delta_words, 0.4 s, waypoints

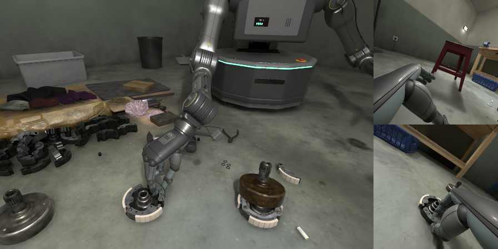R -65 410 395, -11 98 -17, -83 -19 -53, 2, tips 13 41 147, 20 69 148, 7 53 75, -12 51 67, -26 50 61. L 816 271 670, -68 46 -56, -47 31 83, 114, tips 18 13 147, 25 -124 148, 5 -124 149, -15 -125 145, -33 -123 122. Camera 432, 1 47 88, 100 -2 0

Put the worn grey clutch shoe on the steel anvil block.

R left 2 up 31 tipaway 0 close 2t517540480i506465481m500500500r500501500l500500500 L right 0 tipaway 0
